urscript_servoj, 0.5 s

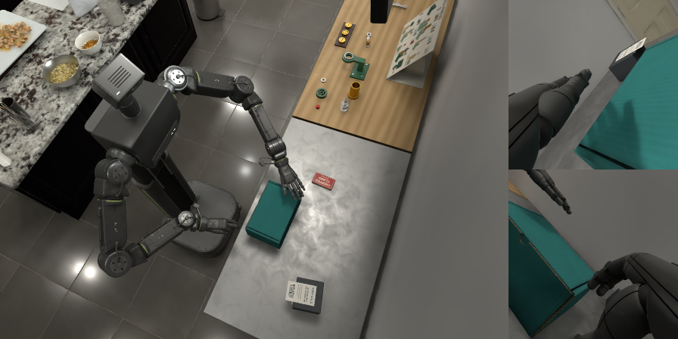R joints 31 61 -82 123 -32 -45 93, 433 -154 134, 43 16 -89, 84 30 46, 54, tips 13 8 104, 20 74 105, 5 75 105, -9 34 56, -18 33 51. L joints 46 38 -73 80 62 -13 0, 596 99 119, 27 -30 -92, -72 57 -40, 25, tips 47 -87 62, 22 -120 81, 3 -129 85, -15 -122 82, -33 -104 71. Torso joints 914. Base. Camera 801 -444 1549, -24 36 -90, 91 40 -9
servoj([0.5457, 1.0626, -1.4324, 2.1399, -0.5577, -0.7863, 1.6235]) # right
rq_move(84) # right
set_thumb([0.013, 0.008, 0.104]) # right
set_index([0.020, 0.074, 0.105]) # right
set_middle([0.005, 0.075, 0.105]) # right
set_ring([-0.009, 0.034, 0.056]) # right
set_little([-0.018, 0.033, 0.051]) # right
servoj([0.8043, 0.6673, -1.2691, 1.3937, 1.0876, -0.2203, -0.0068]) # left
rq_move(177) # left
set_thumb([0.047, -0.087, 0.062]) # left
set_index([0.022, -0.120, 0.081]) # left
set_middle([0.003, -0.129, 0.085]) # left
set_ring([-0.015, -0.122, 0.082]) # left
set_little([-0.033, -0.104, 0.071]) # left
set_torso([0.914])
set_base([0.000, 0.000, 0.0000])

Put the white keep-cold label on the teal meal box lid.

servoj([0.6124, 1.1403, -1.2497, 2.0040, -0.7889, -0.6191, 1.9222]) # right
rq_move(156) # right
set_thumb([0.013, 0.016, 0.105]) # right
set_index([0.020, 0.061, 0.105]) # right
set_middle([0.005, 0.061, 0.105]) # right
set_ring([-0.009, 0.034, 0.055]) # right
servoj([0.8057, 0.6668, -1.2681, 1.3937, 1.0862, -0.2232, -0.0060]) # left
rq_move(176) # left
set_thumb([0.047, -0.087, 0.063]) # left
set_ring([-0.015, -0.121, 0.082]) # left
set_little([-0.034, -0.104, 0.071]) # left
set_base([0.000, 0.000, -0.0002])
